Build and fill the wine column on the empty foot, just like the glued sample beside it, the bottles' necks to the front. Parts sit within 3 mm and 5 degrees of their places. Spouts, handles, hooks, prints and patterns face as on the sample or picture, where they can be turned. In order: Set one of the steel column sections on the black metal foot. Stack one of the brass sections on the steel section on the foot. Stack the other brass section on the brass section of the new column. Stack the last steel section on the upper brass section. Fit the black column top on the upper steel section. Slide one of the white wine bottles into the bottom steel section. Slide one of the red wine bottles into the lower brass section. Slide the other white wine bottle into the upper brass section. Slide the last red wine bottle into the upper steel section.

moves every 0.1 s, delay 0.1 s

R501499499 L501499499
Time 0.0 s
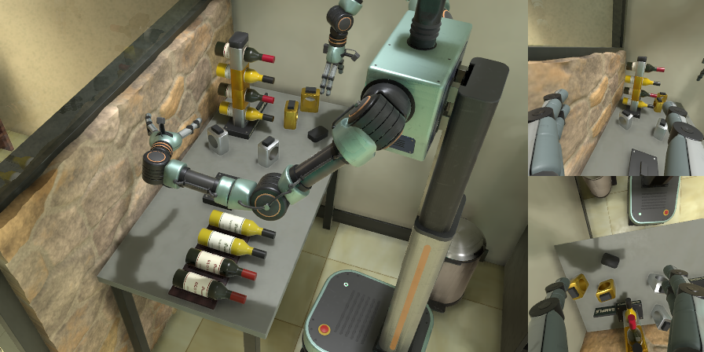C544 R558754633500600500454500411126t500425646i512574647m488574647e606631642 L429732548506512599600500494126t500575645i512426647m488426647e502728466

R501499500
R501497502501502500500
R501494506501505501500
R500490510502508502500
R500487514502511502500
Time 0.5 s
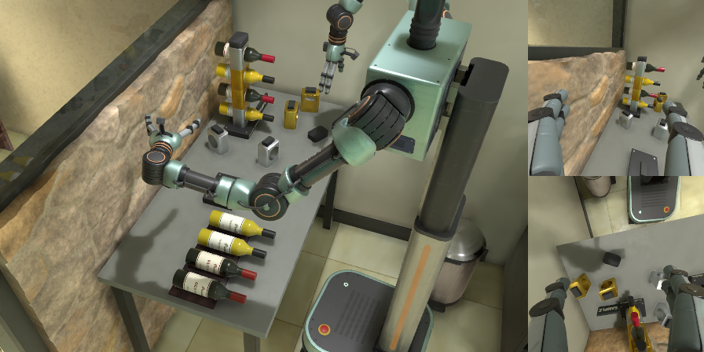C544 R558752636499600501448501414126t500425646i512574647m488574647e610632643 L429732548506512599600500494126t500575645i512426647m488426647e502728466

R500484517503514502500
R500481520503517502500
R500479522503519503500
R501477523503522504500
R502476524502524504500
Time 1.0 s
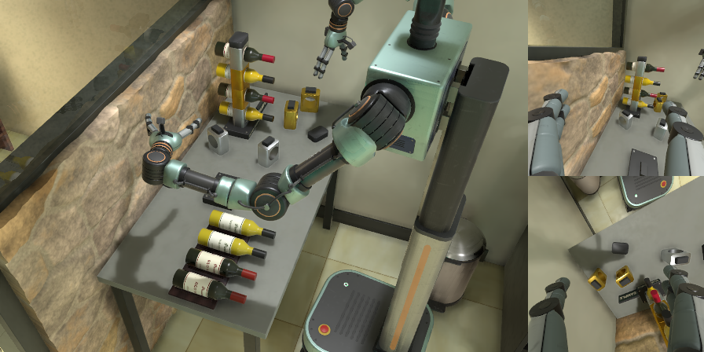C544 R557742646495600507425501434126t500425646i512574647m488574647e625638645 L429732548506512599600500494126t500575645i512426647m488426647e502728466

R504475523501526504500
R505475521500527504500
R505477518500527505500
R505478516498527505500
R505479513497527504500
